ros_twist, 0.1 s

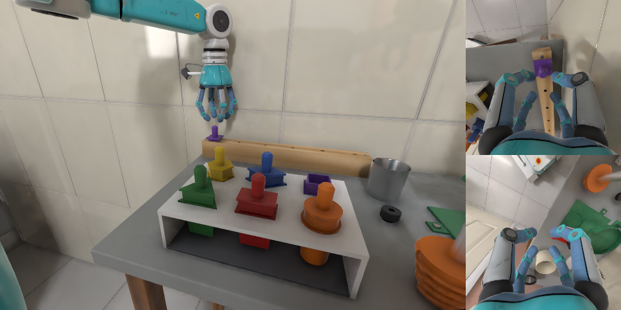R 411 -178 228, 1 1 -100, 99 16 1, 32, tips 0 -23 123, 23 0 123, 0 23 123, -23 0 123. L 522 494 119, 0 -1 -100, 40 92 -1, 36, tips 0 25 123, 25 0 123, 0 -25 123, -25 0 123. Base. Head 44 23. Camera 144 65 244, 66 64 -39, 70 -72 0

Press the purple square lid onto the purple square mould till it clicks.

right_twist: {linear: {x: 0.000, y: 0.000, z: 0.000}, angular: {x: 0.00, y: 0.00, z: 0.00}}
right_gripper: {position: 0.033}
right_thumb: {thumb_x: 0.000, thumb_y: 0.000, thumb_z: 0.000}
right_index: {index_x: 0.000, index_y: 0.000, index_z: 0.000}
right_middle: {middle_x: 0.000, middle_y: 0.000, middle_z: 0.000}
right_ring: {ring_x: 0.000, ring_y: 0.000, ring_z: 0.000}
left_twist: {linear: {x: -0.014, y: 0.038, z: -0.067}, angular: {x: 0.00, y: 0.00, z: 0.00}}
left_gripper: {position: 0.036}
left_thumb: {thumb_x: 0.000, thumb_y: 0.000, thumb_z: 0.000}
left_index: {index_x: 0.000, index_y: 0.000, index_z: 0.000}
left_middle: {middle_x: 0.000, middle_y: 0.000, middle_z: 0.000}
left_ring: {ring_x: 0.000, ring_y: 0.000, ring_z: 0.000}
cmd_vel: {linear: {x: 0.000, y: 0.000}, angular: {z: 0.00}}
head: {pan: 0.00, tilt: 0.00}
